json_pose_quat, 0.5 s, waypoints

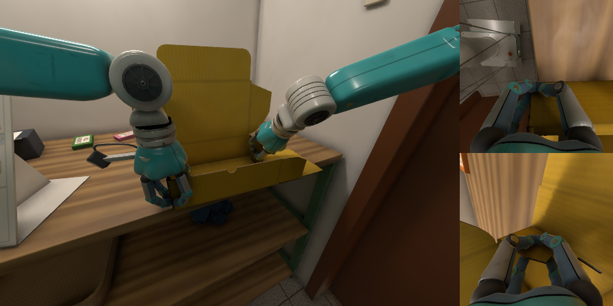R 539 -218 891, 64 11 -76, -70 50 -51, 3, tips 0 -7 121, 5 0 122, 0 10 123, -7 0 122. L 414 27 878, 0 1 -100, 68 74 1, 9, tips 0 6 120, 5 0 121, 0 -17 118, -37 0 123. Base. Head -16 28. Camera 163 -24 1102, 85 -24 -46, -27 -96 0
{"right": {"position": [0.539, -0.218, 0.891], "rotation": [0.321, -0.485, 0.804, -0.125], "gripper": 0.003, "thumb": [0.000, -0.007, 0.121], "index": [0.005, 0.000, 0.122], "middle": [0.000, 0.010, 0.123], "ring": [-0.007, 0.000, 0.122]}, "left": {"position": [0.414, 0.027, 0.878], "rotation": [0.002, -0.363, -0.932, -0.006], "gripper": 0.009, "thumb": [0.000, 0.006, 0.120], "index": [0.005, 0.000, 0.121], "middle": [0.000, -0.017, 0.118], "ring": [-0.037, 0.000, 0.123]}, "base": [0.000, 0.000, 0.000], "head": [-0.276, 0.485]}

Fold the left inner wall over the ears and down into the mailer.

{"right": {"position": [0.536, -0.219, 0.877], "rotation": [0.308, -0.489, 0.807, -0.123], "gripper": 0.000, "thumb": [0.000, 0.013, 0.107], "index": [-0.023, -0.005, 0.097], "middle": [0.000, -0.021, 0.098], "ring": [0.023, 0.000, 0.098]}, "left": {"position": [0.416, 0.023, 0.881], "rotation": [0.003, -0.359, -0.933, -0.006], "gripper": 0.000, "thumb": [0.000, -0.012, 0.108], "index": [-0.020, 0.000, 0.099], "middle": [0.001, -0.003, 0.111], "ring": [-0.010, -0.001, 0.114]}}
